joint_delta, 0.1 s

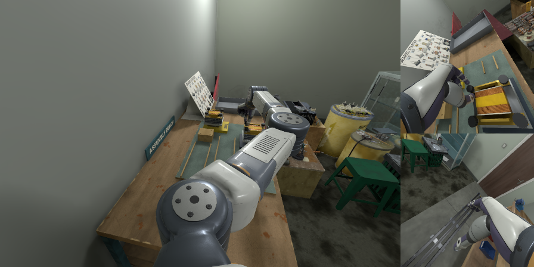R joints 97 15 -73 83 -120 94 -117, 625 1 273, 0 0 -100, 100 0 0, 96, tips 15 -12 123, 21 106 124, 4 106 125, -13 107 122, -28 104 102. L joints 90 36 89 47 -92 -51 4, 414 867 133, 0 4 -100, -6 -100 -4, 14, tips 15 -26 124, 15 -68 125, 7 -43 73, -10 -39 65, -21 -39 59. Torso joints 669. Base. Head 83 31. Camera 61 89 553, 10 85 -52, 99 -12 0

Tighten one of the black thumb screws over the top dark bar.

R500500500500500499500500 L497500496495496495513500t500500500i500500500m500499501r500499500l500500500 B500500500
